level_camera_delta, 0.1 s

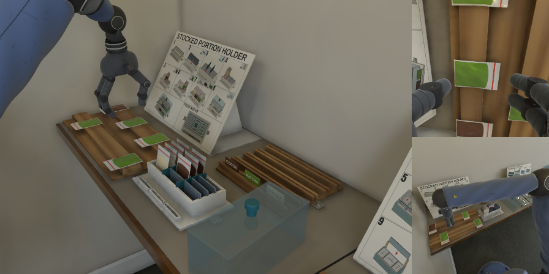R -250 436 1132, 2 99 13, -84 9 -54, 82, tips 0 -53 177, 15 51 178, -15 52 178. Base. Camera 518, 0 44 90, 100 1 0

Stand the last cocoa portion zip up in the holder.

R477507540501500501501t500500500i500500500m500500500 B500500500
